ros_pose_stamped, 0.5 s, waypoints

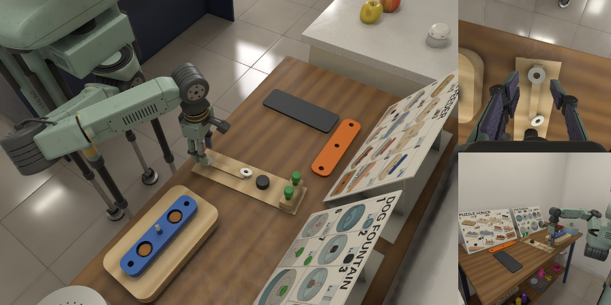R 538 -10 922, 0 -1 -100, -23 97 -1, 48. Base. Camera 993 -408 1689, -41 45 -80, 80 59 -8
pose: {position: {x: 0.5376, y: -0.0096, z: 0.9219}, orientation: {x: 0.118, y: -0.993, z: 0.004, w: 0.000}}
gripper: {position: 0.0484}
base: {forward: 0.0000, left: 0.0000, turn_left: 0.000}

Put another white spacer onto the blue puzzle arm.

pose: {position: {x: 0.5353, y: -0.0066, z: 0.8846}, orientation: {x: 0.118, y: -0.993, z: 0.001, w: 0.000}}
